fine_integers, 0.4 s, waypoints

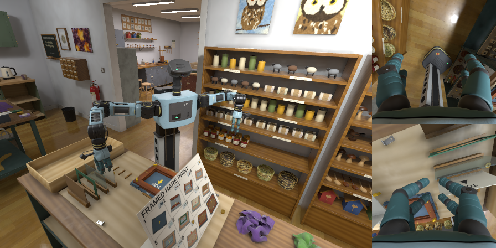R 298 -569 180, -1 0 -100, -98 -19 1, 17, tips 18 -16 131, 19 17 131, -19 17 131, -19 -16 131. L 318 368 216, 0 0 -100, 67 -74 0, 112, tips 19 66 131, 19 -66 131, -19 -66 131, -19 66 131. Base. Camera 1117 -620 787, -75 50 -42, 54 84 4
29804,-56891,18001,24149,-19991,-94,1706,1832,-1633,13102,1857,1693,13137,-1857,1665,13099,-1857,-1621,13093,31834,36837,21573,29312,11288,-25,11170,1857,6611,13104,1857,-6613,13102,-1857,-6612,13102,-1857,6614,13101,0,0,0

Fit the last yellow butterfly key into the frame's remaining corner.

38779,-51118,16018,29266,-11477,36,1695,1832,-1638,13099,1857,1704,13133,-1857,1675,13094,-1857,-1542,13084,31870,36838,21553,29305,11283,-35,11170,1857,6612,13103,1857,-6613,13102,-1857,-6612,13102,-1857,6616,13100,2,-2,0
